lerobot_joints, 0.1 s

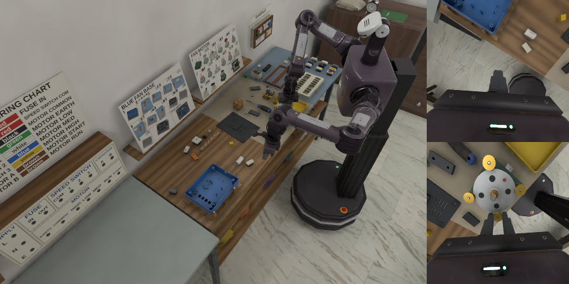R joints 118 20 -126 117 -56 12 -99, 392 -72 146, 0 0 -100, -98 -20 0, 19. L joints 121 65 -119 101 -79 3 119, 512 375 237, 20 6 -98, -7 -99 -8, 0. Torso joints 760. Base. Camera 562 1321 1440, 14 -64 -76, -99 -14 -6
{"right_j1.pos": 117.5, "right_j2.pos": 19.8, "right_j3.pos": -126.3, "right_j4.pos": 117.3, "right_j5.pos": -55.6, "right_j6.pos": 11.5, "right_j7.pos": -98.9, "right_grip.pos": 17, "left_j1.pos": 121.1, "left_j2.pos": 64.7, "left_j3.pos": -119.3, "left_j4.pos": 100.9, "left_j5.pos": -79.3, "left_j6.pos": 2.8, "left_j7.pos": 119.4, "left_grip.pos": 0, "t1.pos": 760.3, "forward.pos": 0.0, "left.pos": 0.0, "turn_left.pos": 0.0}

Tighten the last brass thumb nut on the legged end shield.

{"right_j1.pos": 114.4, "right_j2.pos": 21.2, "right_j3.pos": -122.9, "right_j4.pos": 116.5, "right_j5.pos": -59.3, "right_j6.pos": 10.2, "right_j7.pos": -73.2, "right_grip.pos": 0, "left_j1.pos": 121.1, "left_j2.pos": 64.7, "left_j3.pos": -119.3, "left_j4.pos": 100.8, "left_j5.pos": -79.2, "left_j6.pos": 2.8, "left_j7.pos": 119.4, "left_grip.pos": 0, "t1.pos": 760.3, "forward.pos": 0.0, "left.pos": -0.1, "turn_left.pos": 0.0}
